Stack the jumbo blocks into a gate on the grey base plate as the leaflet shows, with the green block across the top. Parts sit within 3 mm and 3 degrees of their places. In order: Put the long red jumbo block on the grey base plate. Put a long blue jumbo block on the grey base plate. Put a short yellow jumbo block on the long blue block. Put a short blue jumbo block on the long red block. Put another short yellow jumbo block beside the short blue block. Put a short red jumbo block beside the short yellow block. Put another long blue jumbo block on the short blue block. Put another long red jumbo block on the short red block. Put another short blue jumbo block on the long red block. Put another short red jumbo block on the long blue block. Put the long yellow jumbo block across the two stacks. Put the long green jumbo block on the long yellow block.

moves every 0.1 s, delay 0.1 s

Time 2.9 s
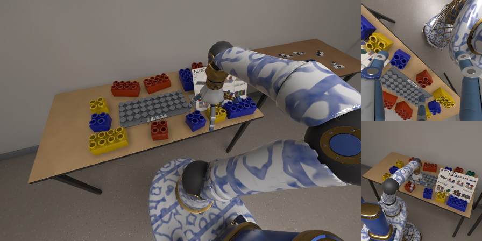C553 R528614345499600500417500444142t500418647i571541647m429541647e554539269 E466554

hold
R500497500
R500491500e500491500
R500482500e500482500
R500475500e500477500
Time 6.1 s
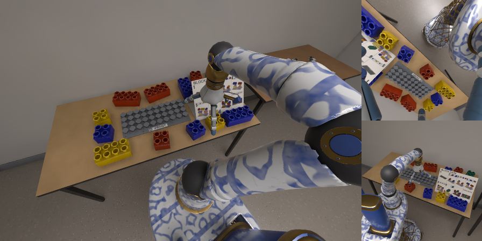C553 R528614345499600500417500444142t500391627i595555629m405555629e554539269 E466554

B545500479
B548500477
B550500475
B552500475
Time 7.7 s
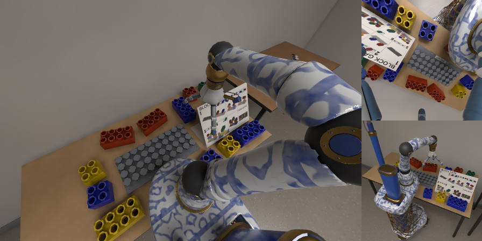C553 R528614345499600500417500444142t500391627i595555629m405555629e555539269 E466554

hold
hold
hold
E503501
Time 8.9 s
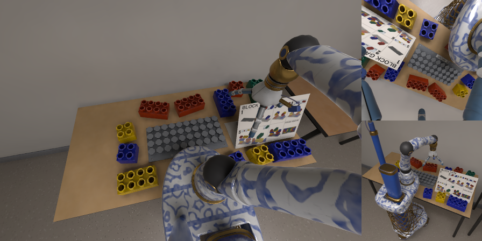C560 R573612325500600500401500484142t500391627i595555629m405555629e566537244 E491560

hold
hold
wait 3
R500498502500501499500
R500495506501503498500
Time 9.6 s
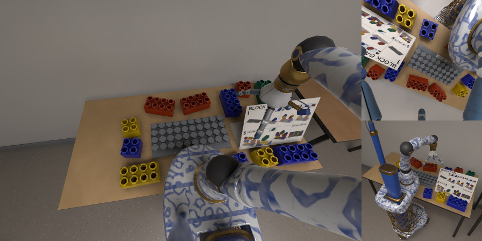C560 R575612323500600500401500485142t500391627i595555629m405555629e566537243 E492560

R499491512502506497500e488492509
R497487518502510496500e480488514
R495484525503513494500e474486520
R493483531504514493500e470485525
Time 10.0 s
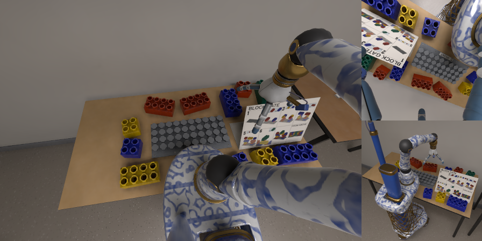C560 R574609328504600502400504494142t500391627i595555629m405555629e561534247 E492560

R489483538505516493500e466485531
R485486545506517493500e462487538
R480491552507518493500e460491545
R475498557507518493500
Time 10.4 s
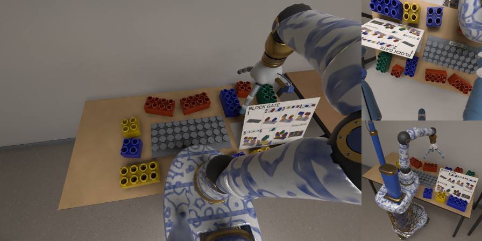C560 R569601346516598507403515521142t500391627i595555629m405555629e542527265 E492560

R471507562507519495500
R468519564507518497500e464507560
R466532565507518499500e468514562
R465545563506518501500e474522563
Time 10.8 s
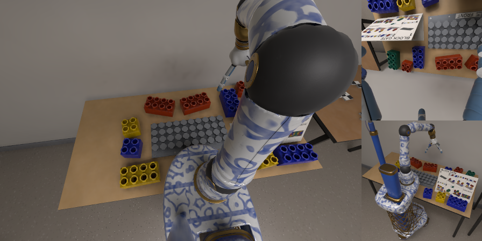C560 R559604369525597509412518544142t500391627i595555629m405555629e530528284 E492560

R464556559505517504500e478528563
R464565553505517506500e484533560
R466571545504518507500e489537555
R468574537503518509500e495541551
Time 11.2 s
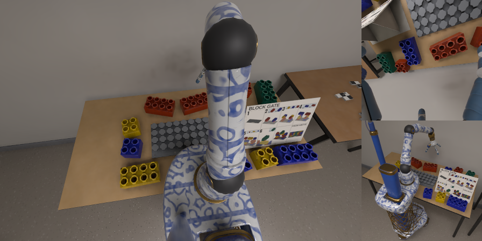C560 R544627393523597508426512567142t500391627i595555629m405555629e520540312 E492560

R470574529502518510500e499541545
R473571522501517510500e502540539
R477565515500516510500e504538532
R481556510500515509500e506533525
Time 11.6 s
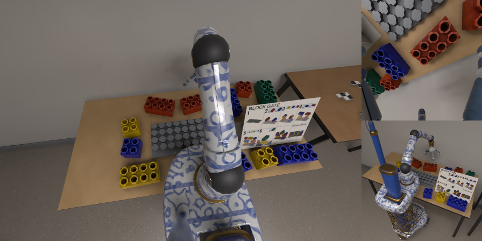C560 R531658406513599503446504584142t500392627i595555629m405555629e518558332 E492560

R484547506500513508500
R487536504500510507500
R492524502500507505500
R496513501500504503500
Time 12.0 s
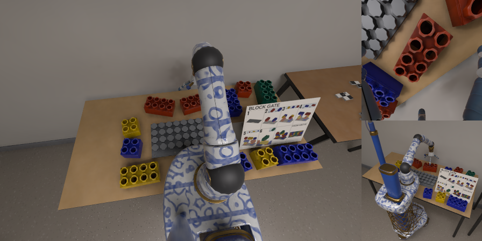C560 R523680409501600500464501593142t500392627i595555629m405555629e520572342 E492560

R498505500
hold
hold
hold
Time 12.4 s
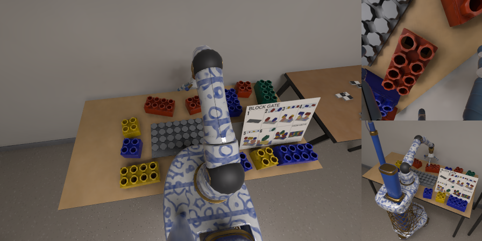C560 R522682409499600500466500594142t500392627i595555629m405555629e520573342 E492560

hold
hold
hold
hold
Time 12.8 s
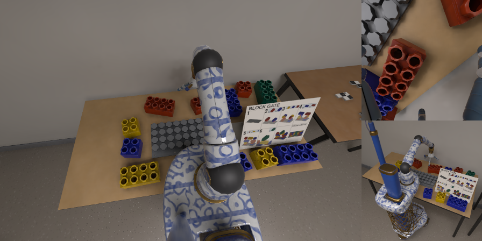C560 R522682409499600500466500594142t500392627i595555629m405555629e520573342 E492560

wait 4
R506498500t500506506i495497504m505497504
R514497501500499500500t500512510i489494508m511494508
R527496502500498500500t500512510i489494508m511493508
R536496503500497500500i490494507m510494507
R537498503500497500500t500505504i493496506m507496506
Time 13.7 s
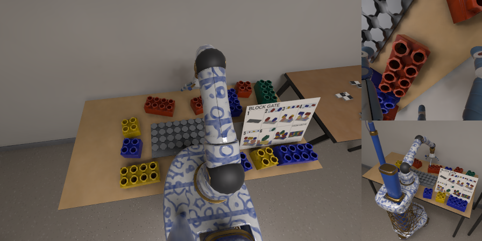C560 R530681410499600500464500593142t500402637i586550636m414549636e526572343 E492560

R532502502t500504503i495497504
R522505501501499500500t500503502i495497503m504498503
R512506500501499500500t500511505i486492507m514492507
R505504500t500501501i500499500m501500500
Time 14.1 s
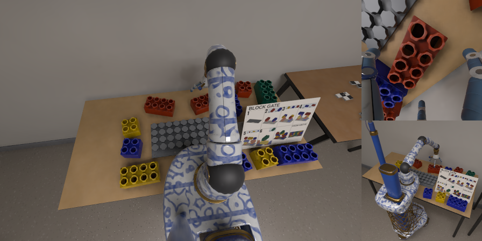C560 R541681411499600500462499592142t500407640i580546641m420546641e531573343 E492560

Ri503501499
Rt500496498
Ri503502498
hold
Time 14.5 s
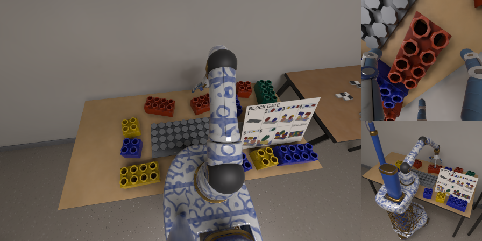C560 R542682411499600501461499592142t500408641i579545641m422546641e532574344 E492560

hold
R500508500t500507505i496498503m504497503
R500517500t500507504
R500525500t500506504
